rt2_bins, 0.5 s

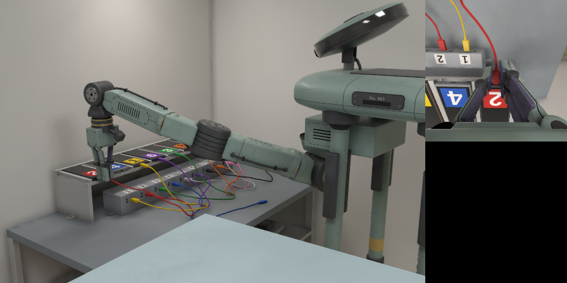R 712 422 148, -1 0 -100, -11 99 0, 12. Base. Camera -457 1178 570, 67 -70 -23, -73 -69 -2

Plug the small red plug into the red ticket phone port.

0 124 127 128 129 126 128 241 128 128 128
